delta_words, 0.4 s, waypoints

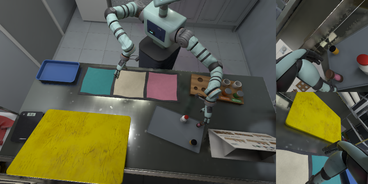R -105 861 573, 0 100 0, -68 0 -73, 81, tips 13 -10 103, 18 89 104, 3 90 105. L 444 913 263, 1 100 -4, -2 4 100, 68, tips 13 1 104, 18 -80 105, 3 -80 105. Base. Camera 1055, 1 90 44, 100 -1 0

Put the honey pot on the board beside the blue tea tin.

R right 0 tipaway 0 L left 47 down 25 near 117 tipnear 6 ccw 5t500501500i500500500m500500500 B500500500
